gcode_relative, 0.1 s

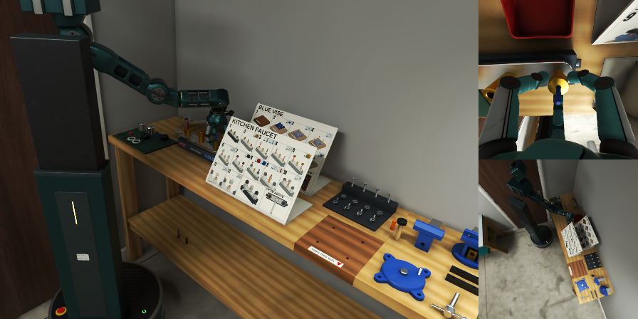R 258 -512 99, 0 0 -100, -98 -22 0, 37, tips 0 -27 152, 23 13 152, -23 14 152. Base. Camera -1285 -526 791, 89 -6 -45, -4 -100 5

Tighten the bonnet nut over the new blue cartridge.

G91 G1 X0.6 Y0.1 Z-0.1 A0.1 B-0.3 C-6.4 S16.6
M100 (thumb) 0.0 5.1 -2.4
M100 (index) -5.7 -2.8 -3.0
M100 (middle) 5.8 -3.9 -2.9
